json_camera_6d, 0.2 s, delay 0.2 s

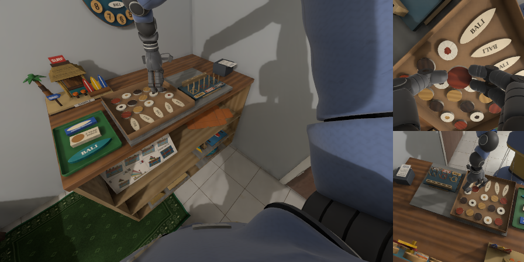R -191 -228 690, -1 66 75, 0 75 -66, 38, tips 0 -31 159, 15 26 159, -15 32 161. Base. Camera 455, 0 -67 -74
{"arm": {"position": [-0.191, -0.228, 0.690], "rotation": [1.000, 0.002, 0.006, 0.003, 0.749, -0.662], "gripper": 0.038, "thumb": [0.000, -0.031, 0.159], "index": [0.015, 0.026, 0.159], "middle": [-0.015, 0.032, 0.161]}, "base": [0.000, 0.000, 0.000]}

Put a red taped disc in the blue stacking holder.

{"arm": {"position": [-0.118, -0.272, 0.702], "rotation": [0.920, -0.289, 0.265, 0.393, 0.688, -0.610], "gripper": 0.023, "thumb": [0.000, -0.025, 0.157], "index": [0.015, 0.025, 0.159], "middle": [-0.015, 0.025, 0.159]}, "base": [0.000, 0.000, 0.000]}
